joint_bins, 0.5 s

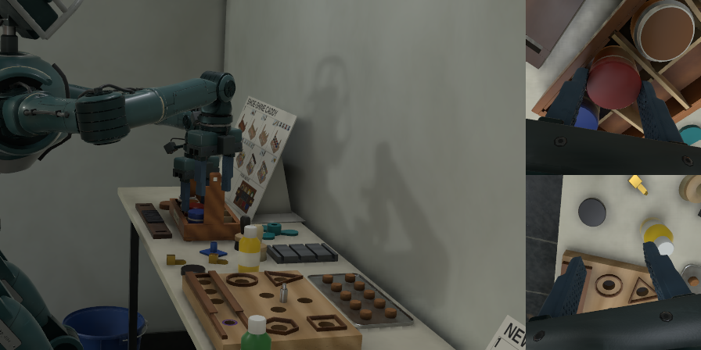R joints 104 67 -94 106 -83 96 -78, 431 -335 186, 1 0 -100, 89 46 1, 58. L joints 79 11 -85 83 80 -92 9, 465 -11 66, -1 -1 -100, 89 46 -1, 50. Torso joints 349. Base. Camera 28 -1975 574, 29 93 -21, 96 -29 5

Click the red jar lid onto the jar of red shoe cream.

128 128 128 128 128 128 128 136 128 128 128 127 128 128 128 141 128 128 128 128
